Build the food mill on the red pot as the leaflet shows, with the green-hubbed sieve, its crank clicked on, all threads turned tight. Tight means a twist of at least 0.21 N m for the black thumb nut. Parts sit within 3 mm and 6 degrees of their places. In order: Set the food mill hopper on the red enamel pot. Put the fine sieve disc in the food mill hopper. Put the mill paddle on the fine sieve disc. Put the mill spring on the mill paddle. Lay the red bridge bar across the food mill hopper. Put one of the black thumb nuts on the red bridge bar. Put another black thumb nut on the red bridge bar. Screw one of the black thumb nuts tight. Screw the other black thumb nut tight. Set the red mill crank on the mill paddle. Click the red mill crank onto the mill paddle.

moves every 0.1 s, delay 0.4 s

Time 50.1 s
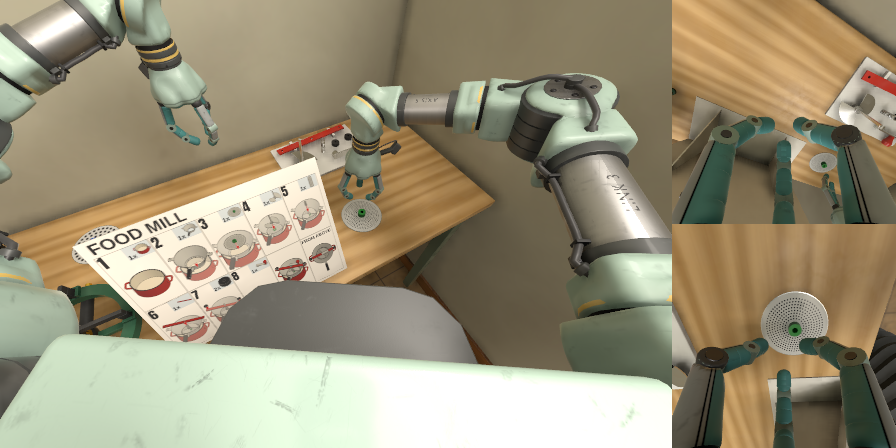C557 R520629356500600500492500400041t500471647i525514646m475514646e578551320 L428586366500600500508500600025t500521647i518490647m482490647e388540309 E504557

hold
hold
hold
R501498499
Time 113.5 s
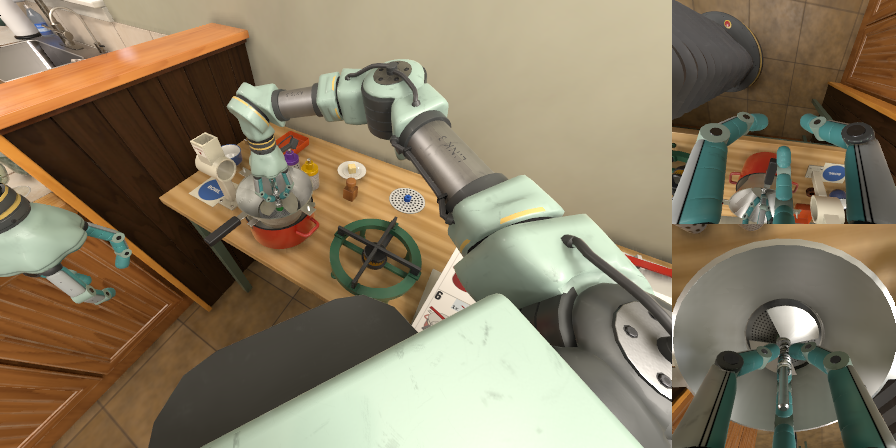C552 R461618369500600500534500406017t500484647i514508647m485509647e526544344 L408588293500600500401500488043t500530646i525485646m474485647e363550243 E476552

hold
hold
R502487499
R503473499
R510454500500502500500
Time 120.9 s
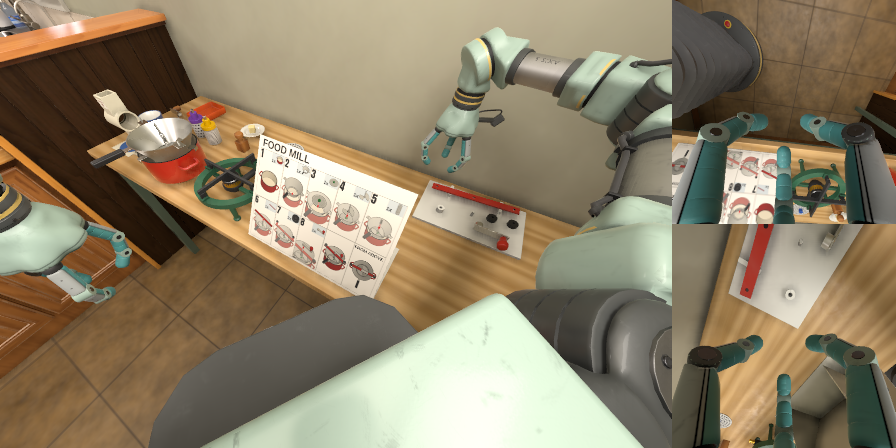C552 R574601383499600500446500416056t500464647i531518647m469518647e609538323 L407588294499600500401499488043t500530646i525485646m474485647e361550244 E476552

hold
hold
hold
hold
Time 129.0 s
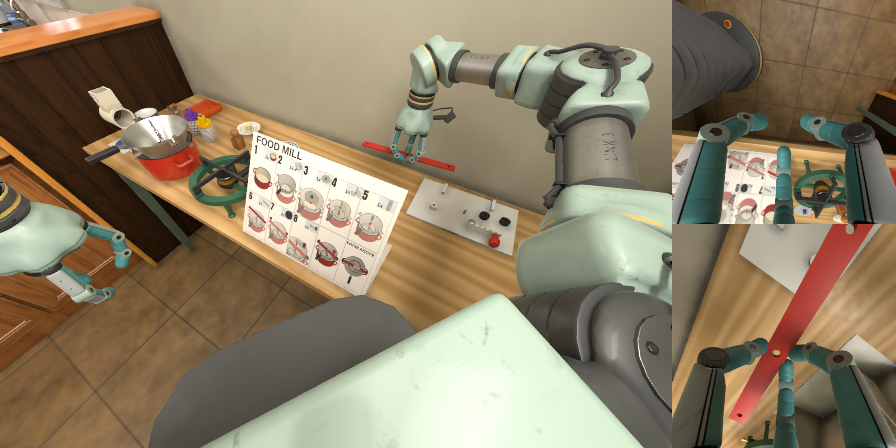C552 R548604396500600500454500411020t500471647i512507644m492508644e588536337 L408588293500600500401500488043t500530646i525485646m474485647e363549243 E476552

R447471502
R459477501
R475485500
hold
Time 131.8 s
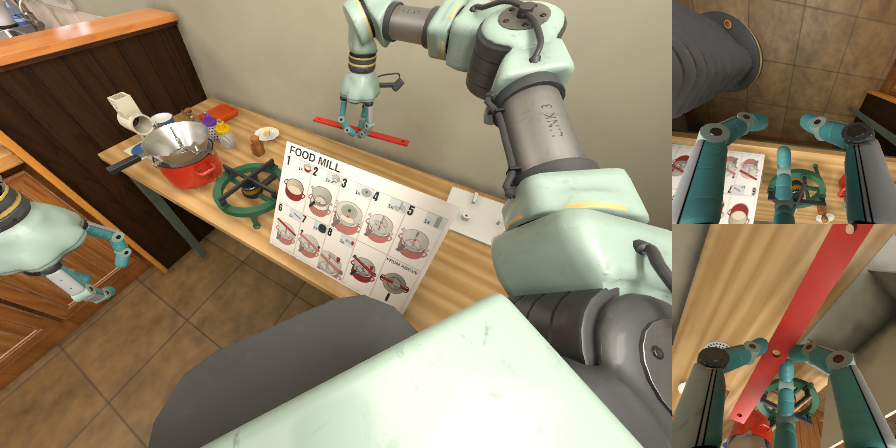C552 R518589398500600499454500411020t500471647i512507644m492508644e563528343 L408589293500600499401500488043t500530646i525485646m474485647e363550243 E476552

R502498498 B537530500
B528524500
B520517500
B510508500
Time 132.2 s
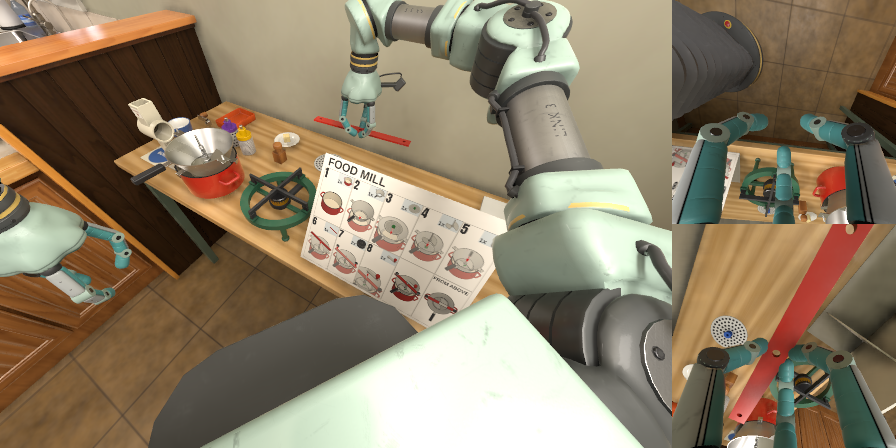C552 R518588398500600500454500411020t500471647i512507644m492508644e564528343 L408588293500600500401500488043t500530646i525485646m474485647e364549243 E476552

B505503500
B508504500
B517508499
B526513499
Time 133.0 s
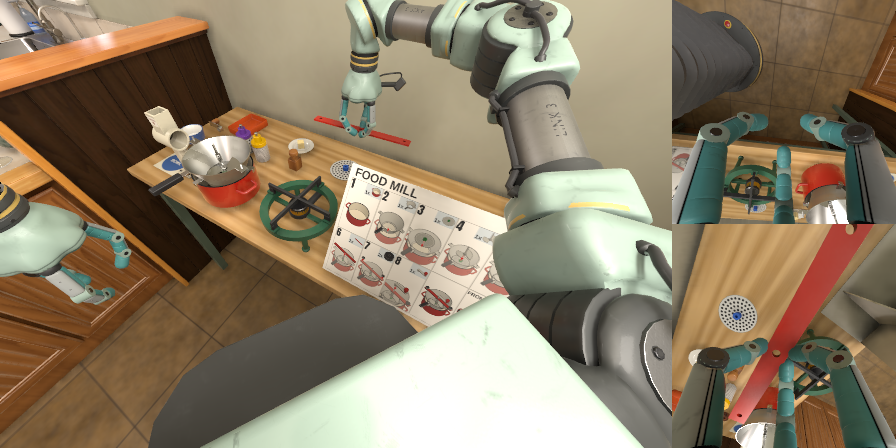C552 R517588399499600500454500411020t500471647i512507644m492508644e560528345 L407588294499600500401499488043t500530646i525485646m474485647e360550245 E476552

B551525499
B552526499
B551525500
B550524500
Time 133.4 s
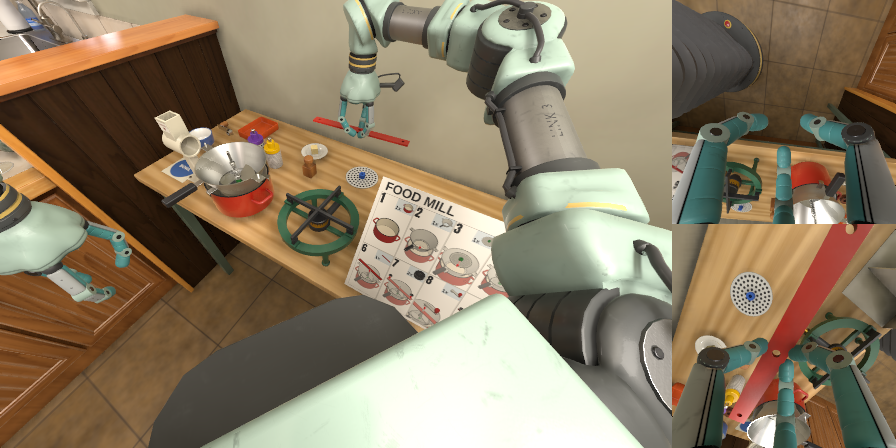C552 R518588398500600500454500411020t500471647i512507644m492508644e563528343 L408589293500600500401500488043t500530646i525485646m474485647e364550243 E476552

B546523500
B541521499
B535517499
B528513500
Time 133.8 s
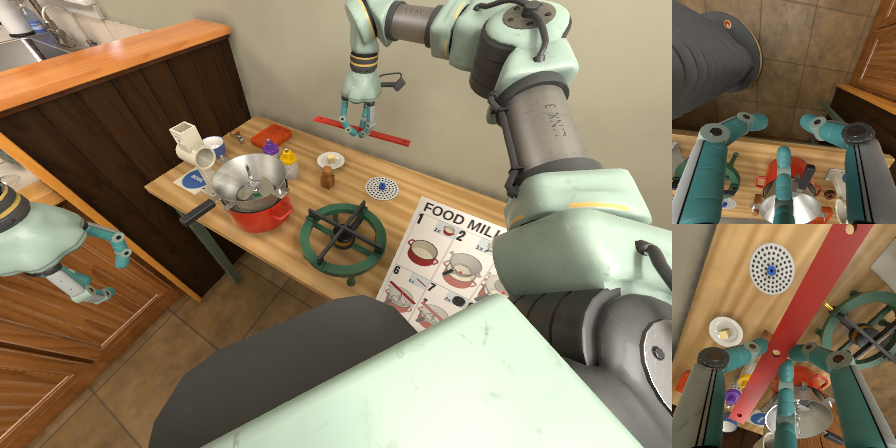C552 R518588398500600500454500411020t500471647i512507644m492508644e563528343 L408588293500600500401500488043t500530646i525485646m474485647e363549243 E476552

B520510500
B511506500
hold
hold
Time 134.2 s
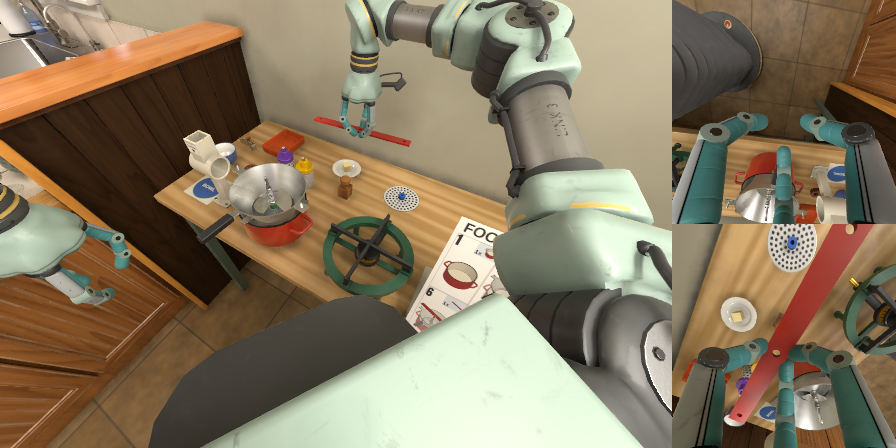C552 R518588398500600500454500411020t500471647i512507644m492508644e565527342 L408588292500600500401500488043t500530646i525485646m474485647e364549242 E476552

hold
hold
hold
hold
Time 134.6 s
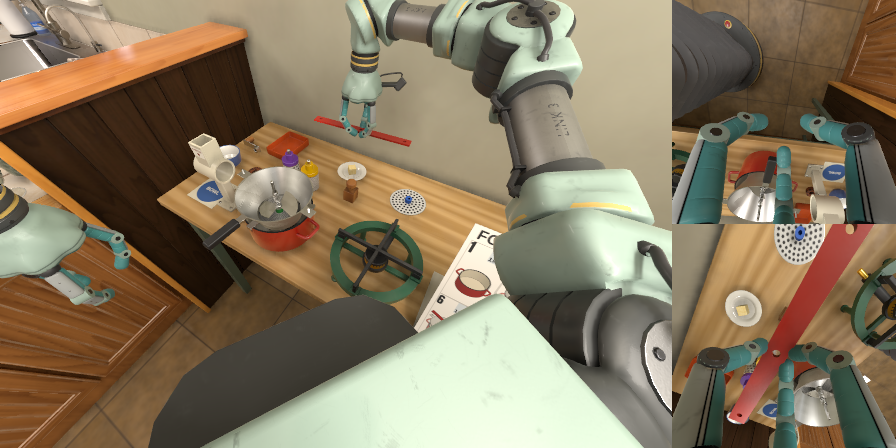C552 R518588398500600500454500411020t500471647i512507644m492508644e565527343 L408588292500600500401500488043t500530646i525485646m474485647e363549242 E476552

hold
hold
hold
hold
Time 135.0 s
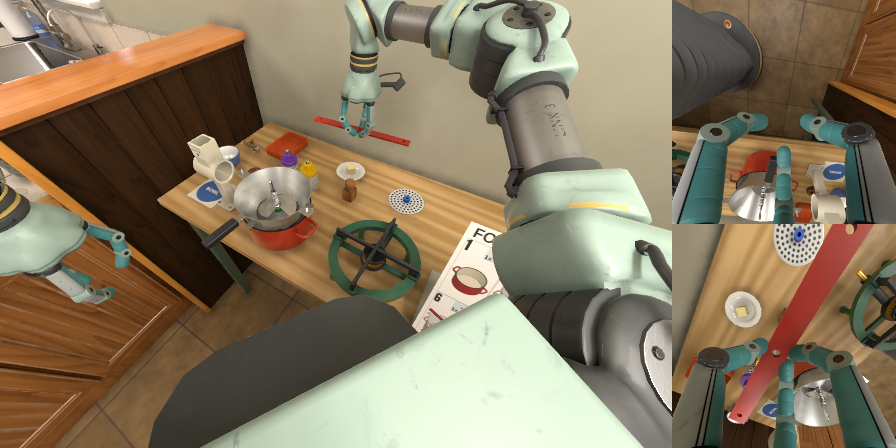C552 R518588398500600500454500411020t500471647i512507644m492508644e563528343 L408588293500600500401500488043t500530646i525485646m474485647e363549243 E476552

hold
hold
hold
R490500493500501500500
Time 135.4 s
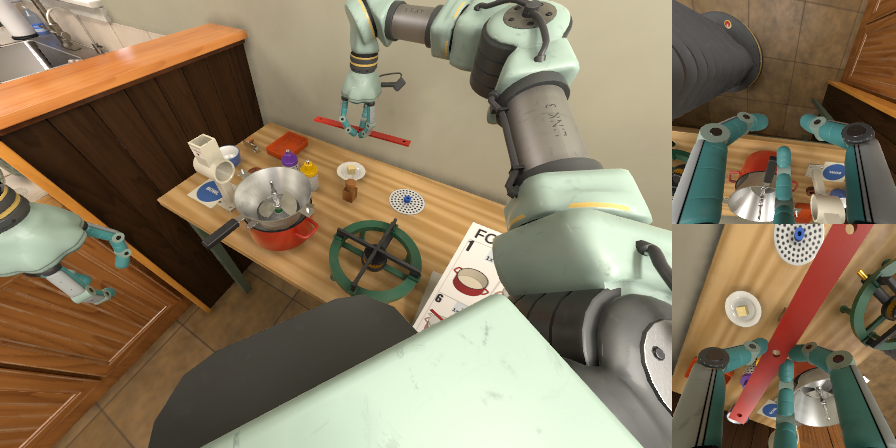C552 R518588398500600500454500411020t500471647i512507644m492508644e563528343 L408588293500600500401500488043t500530646i525485646m474485647e363549243 E476552

R479502486500502500500
R463506476500503500500
R451509469500504500500
R442511464500505500500
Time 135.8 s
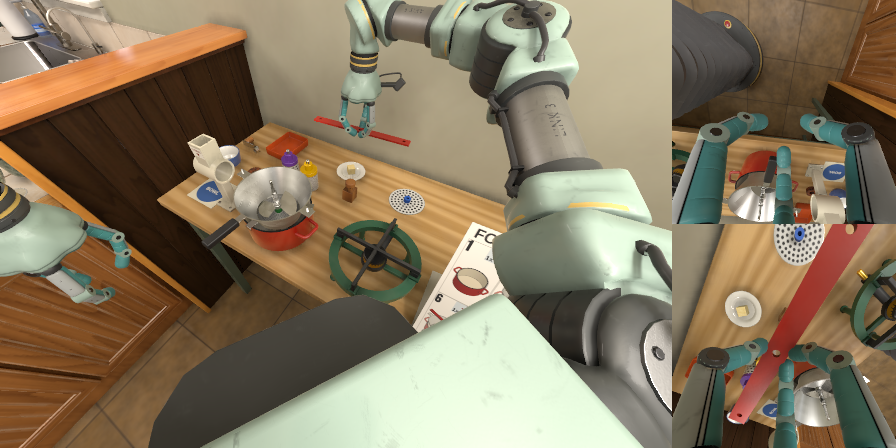C552 R517588398500600500454500411020t500471647i512507644m492508644e563528343 L408588293500600500401500488043t500530646i525485646m474485647e363549243 E476552

R437512462500505500500
R435512462500506500500
R435512461500506500500
R435512461500506500500
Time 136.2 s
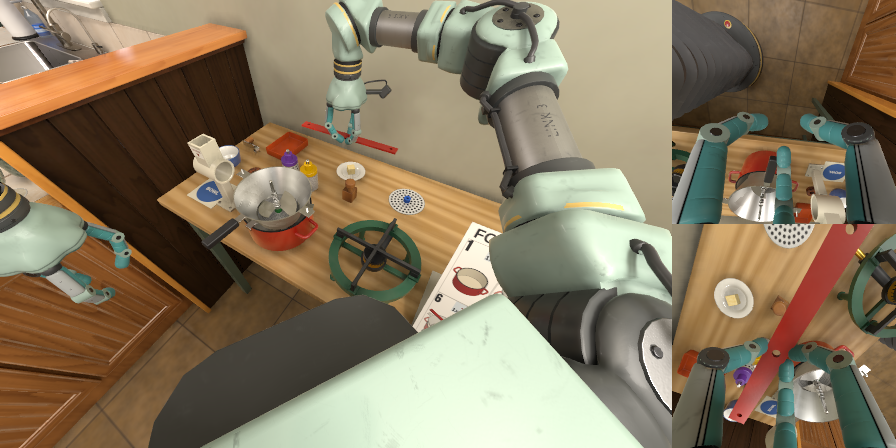C552 R504591391500600500451500413020t500471647i512507644m492508644e558528344 L408588293500600500401500488043t500530646i525485646m474485647e363549243 E476552

R436512461500506500500
R437511462500505501500
R440511463500505501500
R449509469500504501500
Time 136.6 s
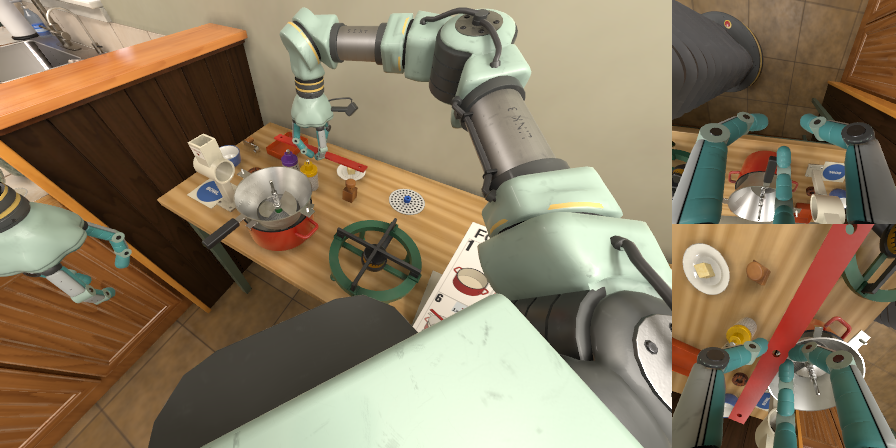C552 R484595380501600500445500416020t500471647i512507644m492508644e546531345 L408588293500600500401500488043t500530646i525485646m474485647e363549243 E476552

R461507475500504500500
R477504484
R489501491
hold
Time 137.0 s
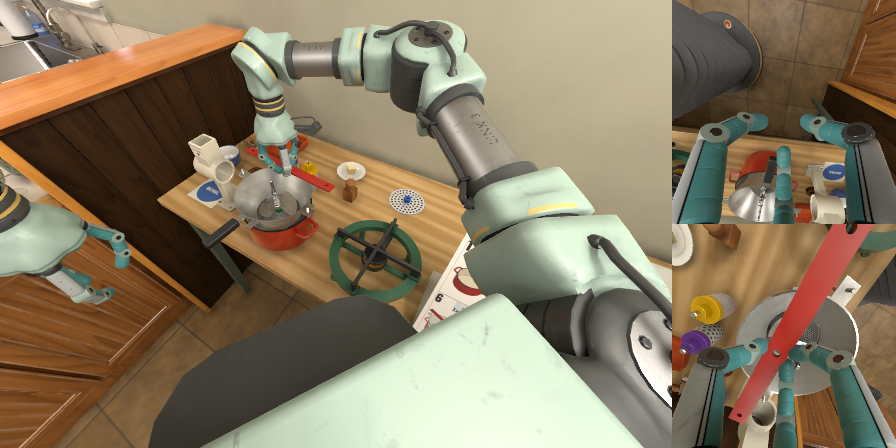C552 R465599369500600500441500419020t500471647i512507644m492508644e531533344 L408588293500600500401500488043t500530646i525485646m474485647e363549243 E476552

R500498498500500501500
R501498499
hold
hold
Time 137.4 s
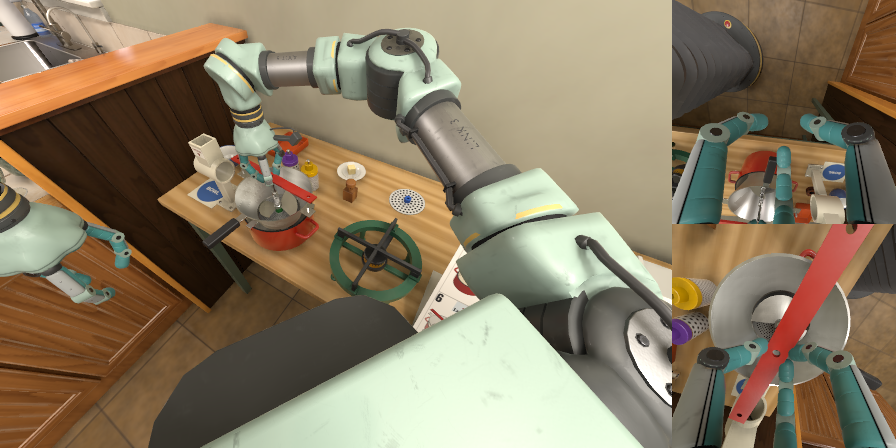C552 R459600365501600500439500421020t500471647i512507644m492508644e526534343 L408588293500600500401500488043t500530646i525485646m474485647e364549243 E476552

hold
R503499500
hold
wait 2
R502498499
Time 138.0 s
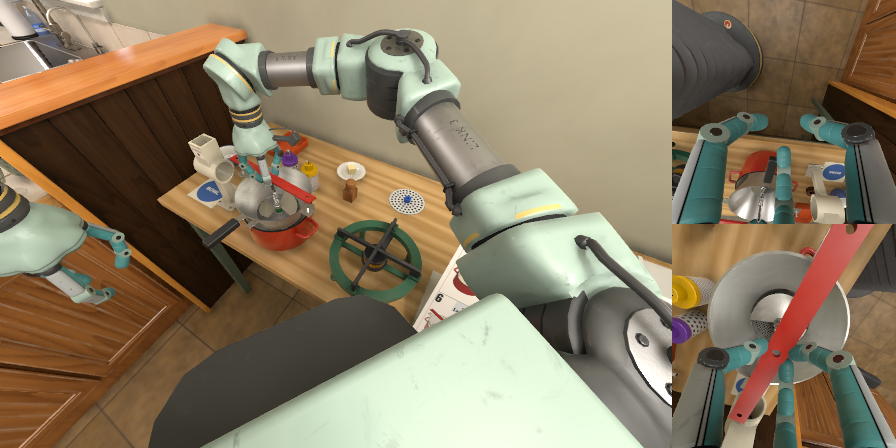C552 R459600365500600499439500421020t500471647i512507644m492508644e526534343 L408588293500600500401500488043t500530646i525485646m474485647e363549243 E476552

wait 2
R502499499501500499500
R501500499503501498500
R500501498504501496500
R499502497505501495500
R499502497505501495500
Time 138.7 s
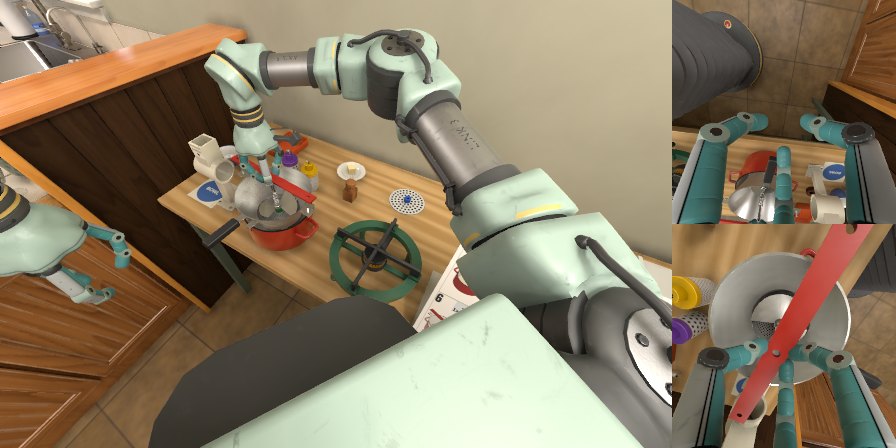C552 R459600365500600499439500421020t500471647i512507644m492508644e526534343 L408588293500600500401500488043t500530646i525485646m474485647e363549243 E476552

R500503498504502496500
R500504498503501497500
R501505499
R502506499
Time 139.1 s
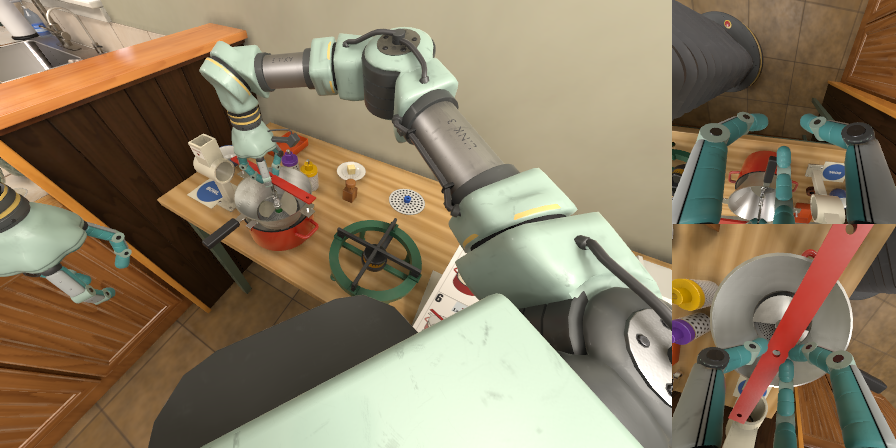C552 R459601365504600503438505421020t500471647i512507644m492508644e523534342 L408588293500600500401500488043t500530646i525485646m474485647e363549243 E476552

R502506499
R502506499
R502506499
R502506499
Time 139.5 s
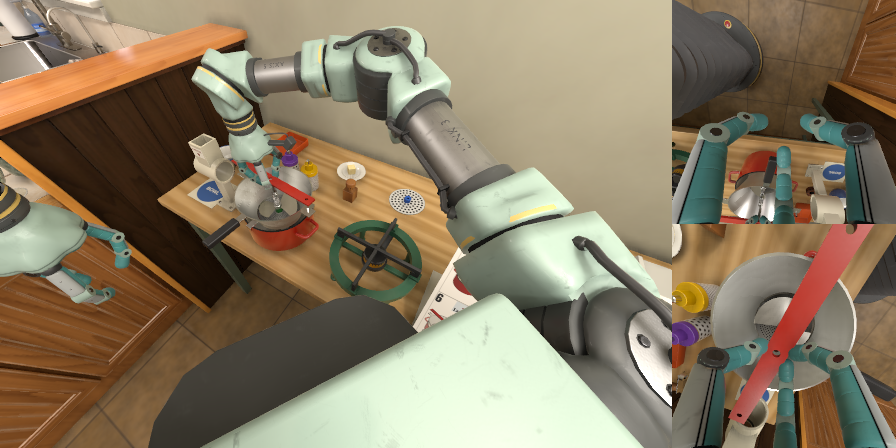C552 R458603365508600506438510422020t500471647i512507644m492508644e521534342 L408588293500600500401500488043t500530646i525485646m474485647e363549243 E476552

R502507498
R501507498
R501506499
R501506499
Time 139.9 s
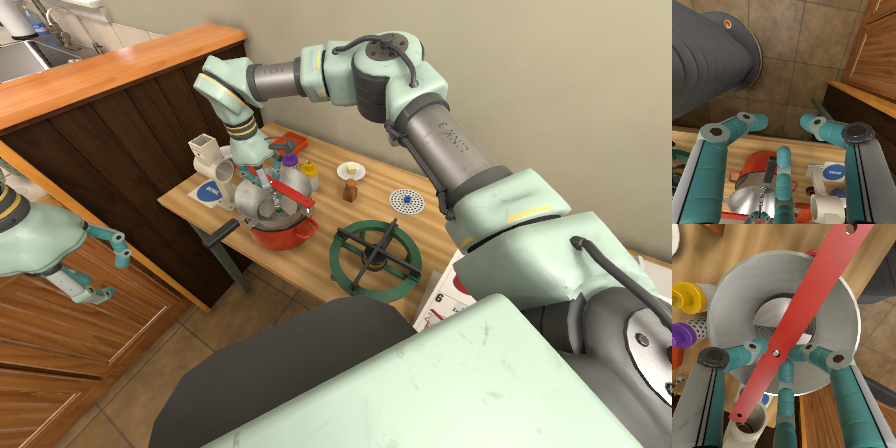C552 R458605365508600506438510422020t500471647i512507644m492508644e521535342 L408588293500600500401500488043t500530646i525485646m474485647e363549243 E476552

R501506499
R501506499
R501506499
R501506499
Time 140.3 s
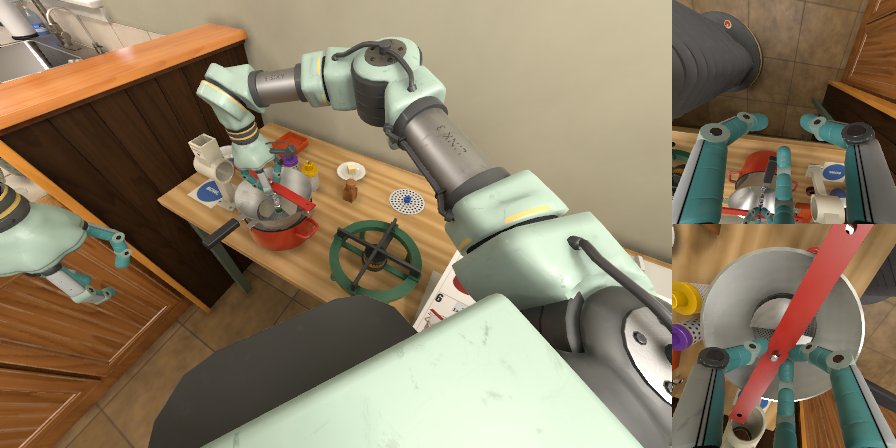C552 R458607365508600506438510422020t500471647i512507644m492508644e521537342 L408588293500600500401500488043t500530646i525485646m474485647e363549243 E476552

R502506499
R502505499
hold
hold
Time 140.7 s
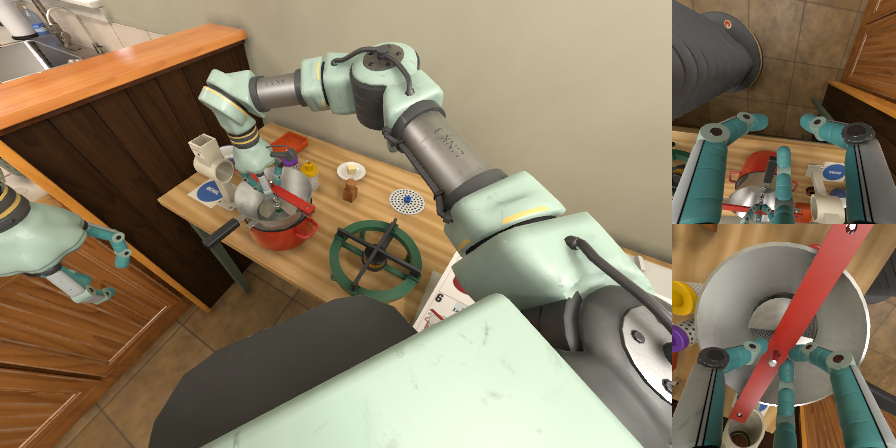C552 R458610365508600506438510422020t500471647i512507644m492508644e521539342 L408588293500600500401500488043t500530646i525485646m474485647e363549243 E476552

hold
hold
Rt500510497i501497500m501496499
Rt500499500i499500500m501500500
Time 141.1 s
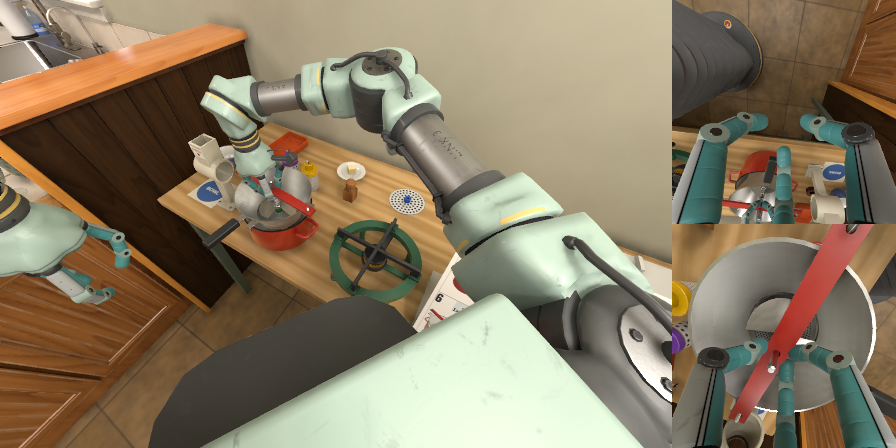C552 R458612365508600506438510422020t500471647i512507644m492508644e521540342 L408588293500600500401500488043t500530646i525485646m474485647e363549243 E476552

Rt500498500i501501500m498501500
Rt500497500i503501500m497500500
Rt500497499i505501500m495501500
Rt500494499i511505501m487506501
Ri512506502m482508502
Rt500499500i510506502m485506502
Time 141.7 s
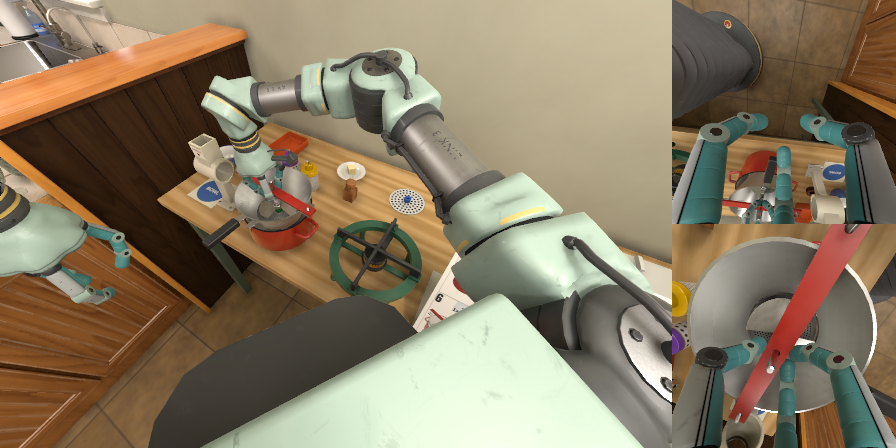C552 R458612365508600506438510422023t500468648i513509644m492509644e521540342 L408588293500600500401500488043t500530646i525485646m474485647e363549243 E476552

Rt500504500i506504502
Ri504502501
hold
Rm499500500
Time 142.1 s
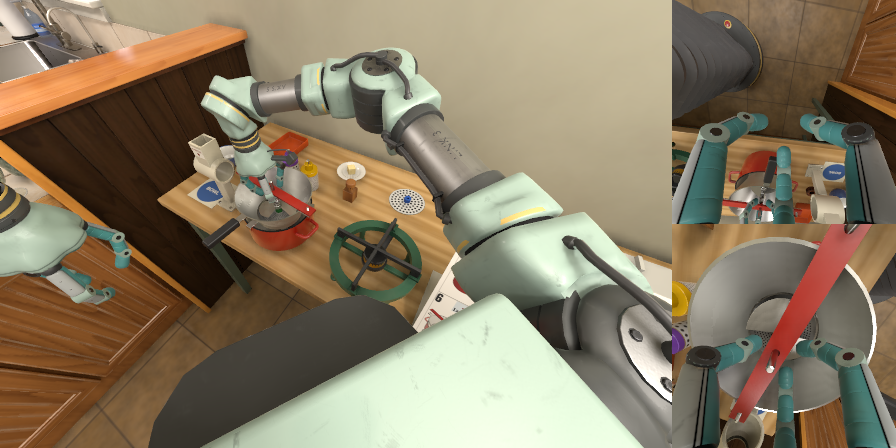C552 R458612365508600506438510422046t500463647i524514645m476515646e521540342 L408588293500600500401500488043t500530646i525485646m474485647e363549243 E476552

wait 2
R501487499
R503474498500499500500
R512458499500496500500
R525451501499493500500t500503500i498499500m502499500
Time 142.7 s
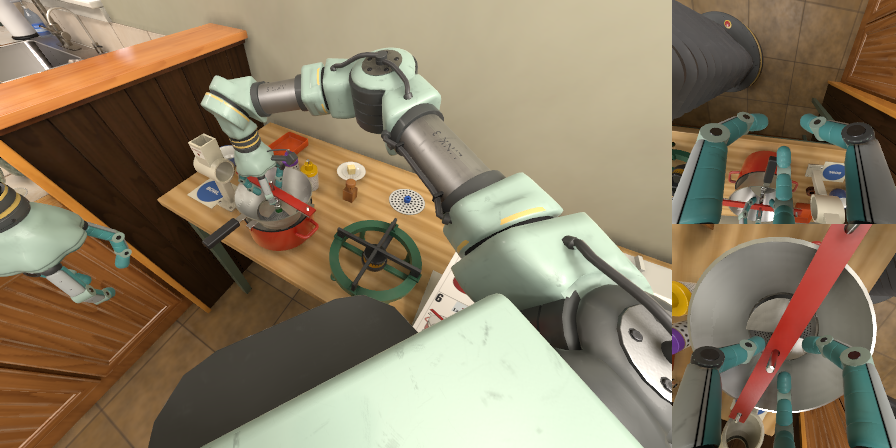C552 R458612365508600506438510422048t500467647i528516646m472516646e521540342 L408588293500600500401500488043t500530646i525485646m474485647e363549243 E476552

R544457505498488501500t500504499i495497499m504497499
R560469508497484501500t500503500i498499500m502499500
R571483511497481500500t500504499i495497499m505497499
R576492512497479500500t500499500i500501500m499500500
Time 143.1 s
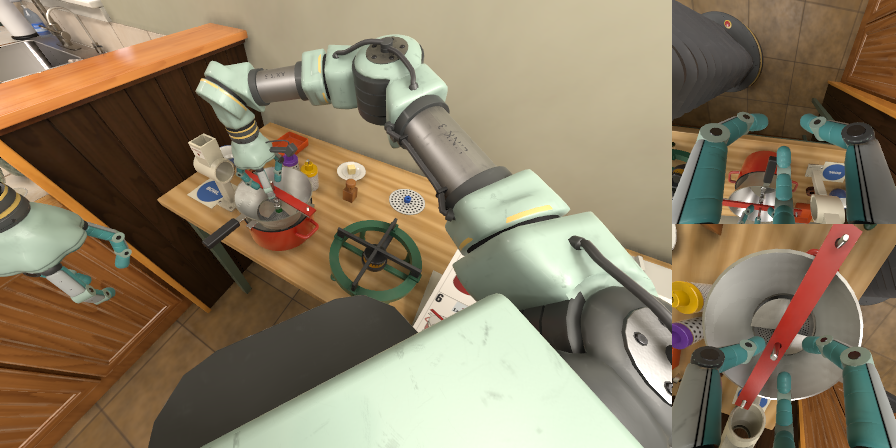C552 R460602365508599507440510420048t500468647i528516646m473516646e524533342 L408588293500600500401500488043t500530646i525485646m474485647e364549243 E476552

R577497513497479500500t500499501i501501501m499500501
R577498513498479500500t500499501i502501501m498501501
R577498512498479500500
R577498512498479500500
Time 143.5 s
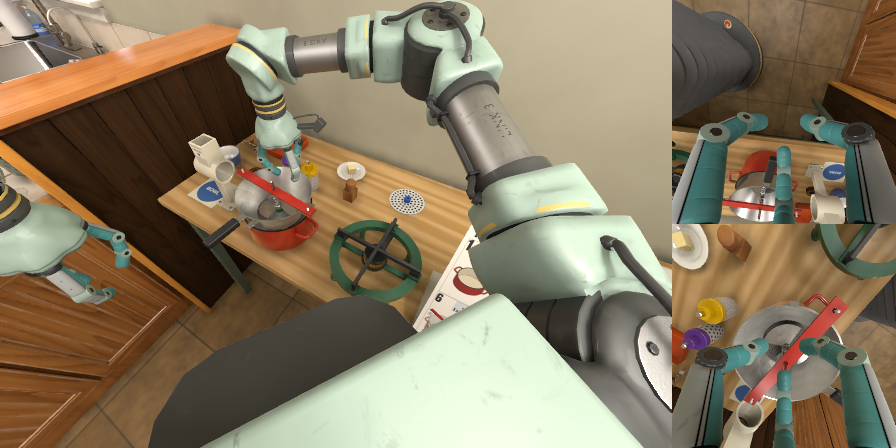C552 R479595368506600505455507411039t500472646i523513646m476514646e543527344 L408588293500600500401500488043t500530646i525485646m474485647e363549243 E476552

R577498512498479501500
R577499512498479501500
R577499513498479501500
R577499513498479500500
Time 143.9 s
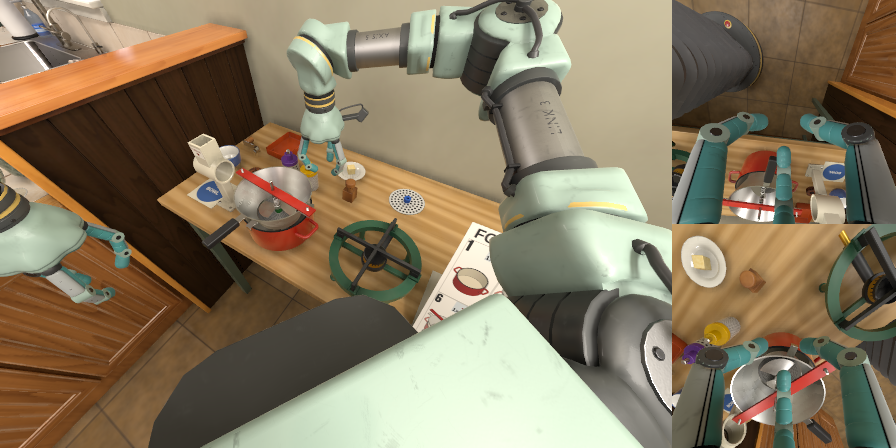C552 R502594372504600504477505403042t500471647i525514647m475514647e565526343 L408588293500600500401500488043t500530646i525485646m474485647e363549243 E476552

R576499513498479500500
R576499512498478501500
R576499512498478501500
R576499512498479501500
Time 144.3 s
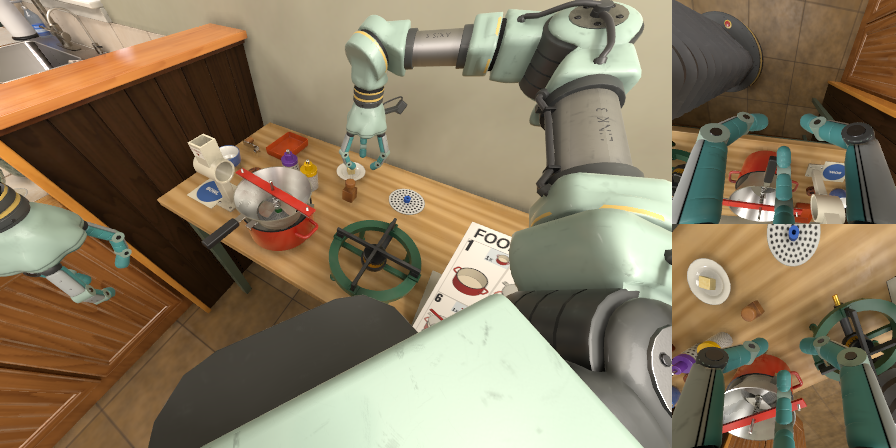C552 R526594376502600503499503400042t500471647i525514647m475514647e584527337 L408588293500600500401500488043t500530646i525485646m474485647e363550243 E476552

R574501512499479501500
R569505511499481501500
R552512508500485500500
R534519504500490500500
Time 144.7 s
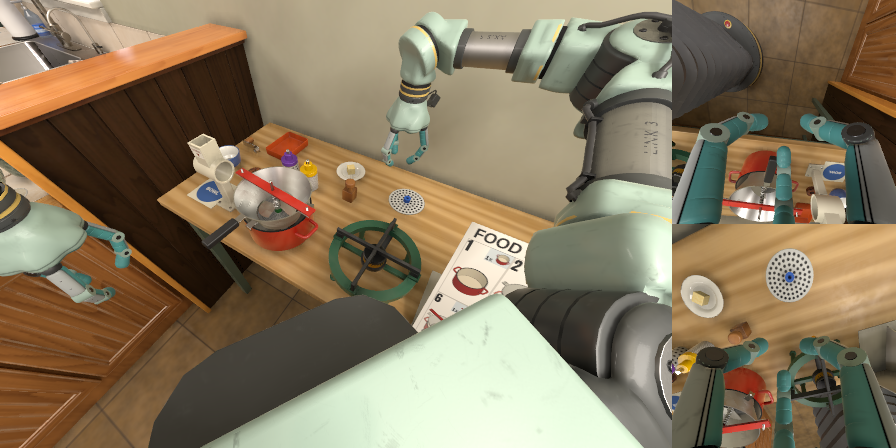C552 R549594380501600501521501402042t500471647i525514647m475514647e599530330 L408588293500600500401500488043t500530646i525485646m474485647e363550243 E476552

R516517501
hold
R501503499
hold
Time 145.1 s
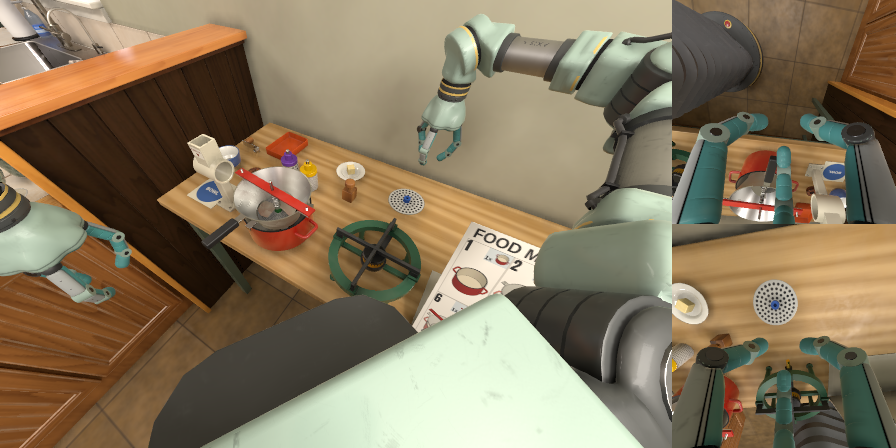C552 R567598383499600500538500407042t500471647i525514647m475514647e607533324 L408588293500600500401500488043t500530646i525485646m474485647e362550243 E476552

hold
hold
hold
R499498498
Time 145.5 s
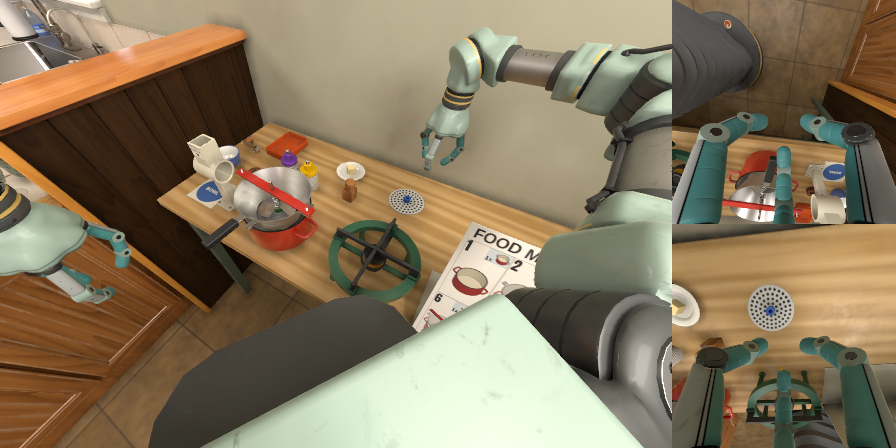C552 R569601383500600500540500408042t500471647i525514647m475514647e608535324 L408588293500600500401500488043t500530646i525485646m474485647e363550243 E476552

R498498498
hold
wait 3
B495497499
B486492497
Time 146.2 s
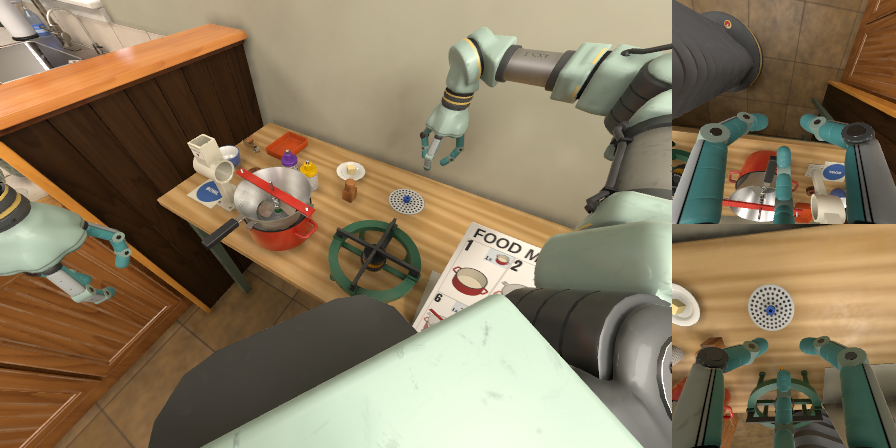C552 R568601383500600500540500408042t500471647i525514647m475514647e608534324 L408588293500600500401500488043t500530646i525485646m474485647e363549243 E476552

R501498497500500500500 B474486494
B463481491
B453476488
B445472487
R502499499 B441470486
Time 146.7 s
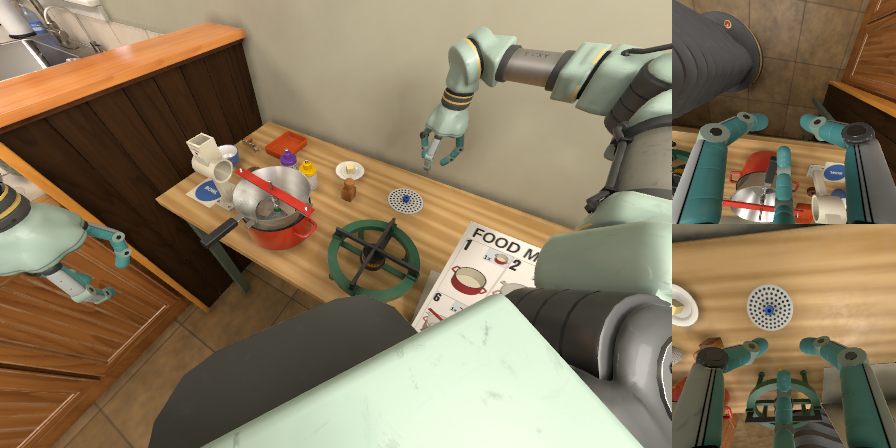C552 R569601382500600500540500408042t500471647i525514647m475514647e612534321 L408589292500600499401500488043t500530646i525485646m474485647e366549241 E476552

B439469485
B440469485
B442470486
B447473487
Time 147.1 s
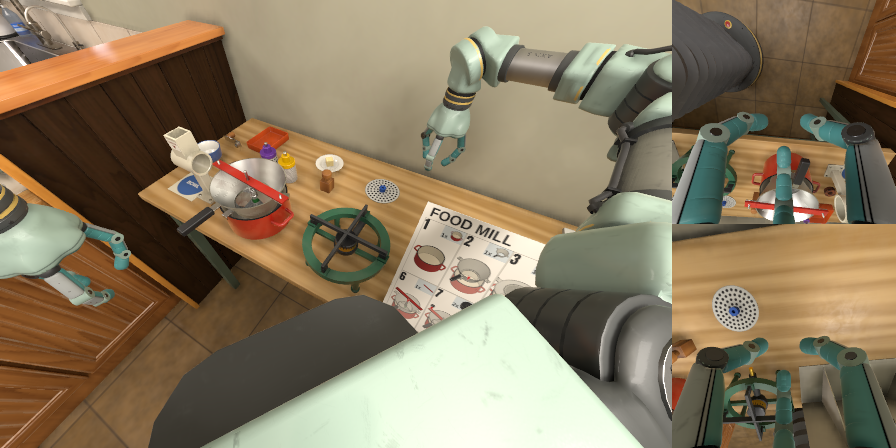C552 R568600382500600500539500408042t500471647i525514647m475514647e612534320 L408588292500600500401500488043t500530646i525485646m474485647e366549241 E476552

B454476489
B463481491
B474486494
B486493496
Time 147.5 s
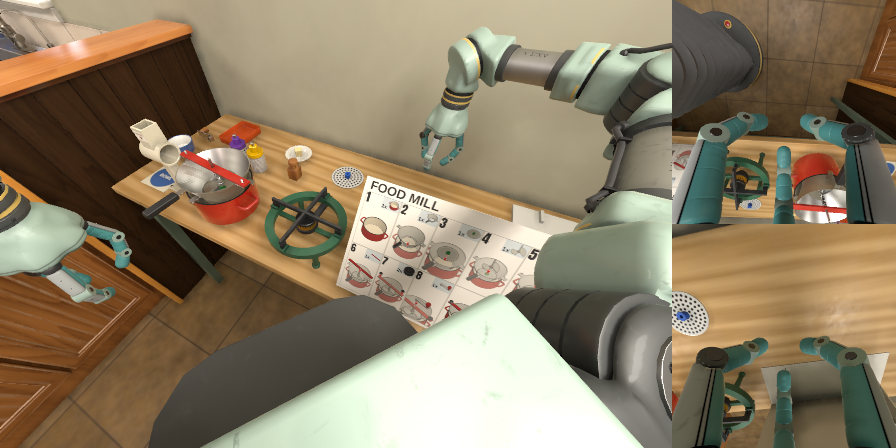C552 R568601383500600500539500408042t500471647i525514647m475514647e609534322 L407588293500600500401499488043t500530646i525485646m474485647e364550242 E476552

B494495498
B493492498
B485482496
B475472493
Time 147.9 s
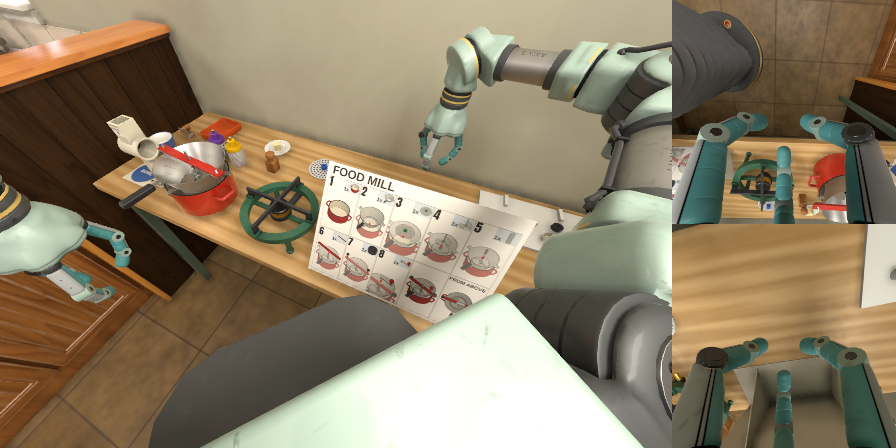C552 R567600384499600500540501408042t500471647i525514647m475514647e605534326 L407588294499600500401499488043t500530646i525485646m474485647e361550245 E476552

B466463490
B460457488
B456452486
B454450486
